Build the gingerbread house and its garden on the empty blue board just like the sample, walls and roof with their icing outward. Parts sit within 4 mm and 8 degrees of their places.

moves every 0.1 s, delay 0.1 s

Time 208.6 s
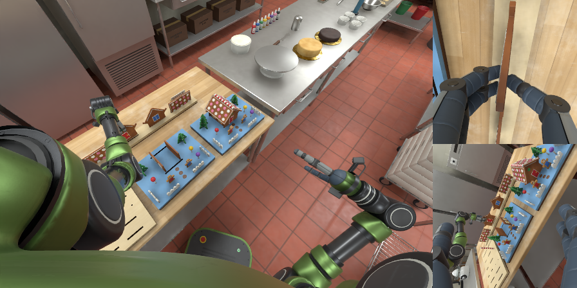C559 R570632316444536574560580506126t500425646i512574647m488574647e547656227 L371700394506600495430508571001t500509645i512491646m488491646e422639309

L511480492
L522472484
L533470477
L545469469499499500500
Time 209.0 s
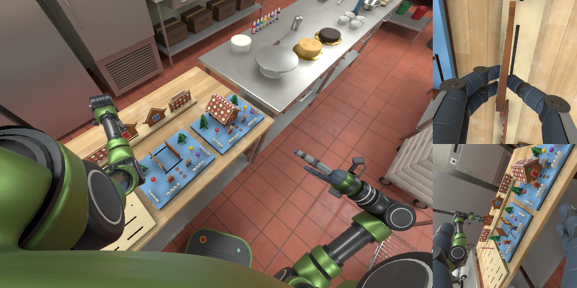C559 R570632316444536574560580506126t500425646i512574647m488574647e548656227 L375694391505600495430507571001t500509645i512491646m488491646e424641306

L554470463
L560472459498499499500
L563474456
L564477456498499498500
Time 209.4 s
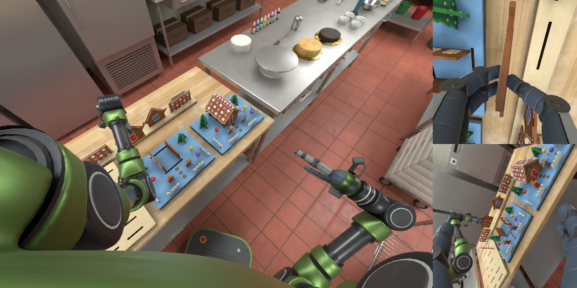C559 R570632316444536574560580506126t500425646i512574647m488574647e547656227 L392685380505600494429508570001t500509645i512491646m488491646e433649295

L564480456497499498500
L563484457496500497500
L563488457495500496500
L563493458494500495500
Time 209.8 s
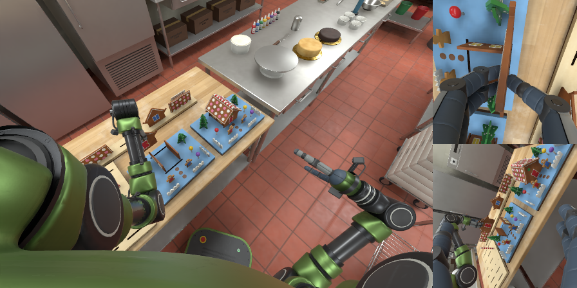C559 R570632316444536574560580506126t500425646i512574647m488574647e547656227 L413678366507599492429511570001t500509645i512491646m488491646e442654283

L561498459493499495500
L556506465494499496500
L549515472
L539528481500500499500
